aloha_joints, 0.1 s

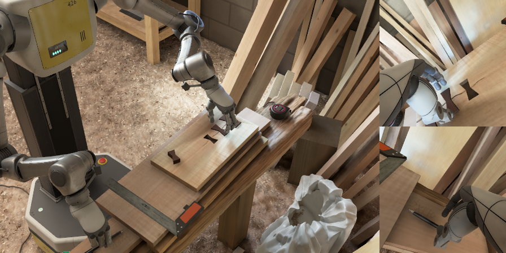R joints 7 20 -13 113 2 -82 33, 570 -325 805, 0 0 -100, 97 -24 0, 11, tips 17 32 122, 18 70 124, 7 47 80, -11 43 71. L joints 23 50 -44 121 19 -76 60, 580 253 853, 0 0 -100, -100 1 0, 55, tips 13 -15 134, 26 -87 136, 7 -84 136, -11 -44 72. Torso joints 753. Base. Camera 1196 -716 1893, -45 58 -68, 79 62 1
[0.397, 0.867, -0.770, 2.114, 0.339, -1.325, 1.051, 0.53, 0.013, -0.015, 0.134, 0.026, -0.087, 0.136, 0.007, -0.084, 0.136, -0.011, -0.044, 0.072, 0.118, 0.354, -0.219, 1.969, 0.034, -1.439, 0.582, 0.10, 0.017, 0.032, 0.122, 0.018, 0.070, 0.124, 0.007, 0.047, 0.080, -0.011, 0.043, 0.071, 0.753, 0.000, 0.000, 0.000]

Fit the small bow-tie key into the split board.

[0.441, 0.839, -0.806, 2.158, 0.354, -1.364, 1.029, 0.57, 0.012, -0.013, 0.134, 0.026, -0.088, 0.135, 0.007, -0.087, 0.135, -0.011, -0.044, 0.072, 0.117, 0.355, -0.218, 1.970, 0.034, -1.439, 0.582, 0.10, 0.016, 0.032, 0.121, 0.018, 0.070, 0.124, 0.007, 0.047, 0.080, -0.010, 0.044, 0.071, 0.753, 0.000, 0.000, 0.000]
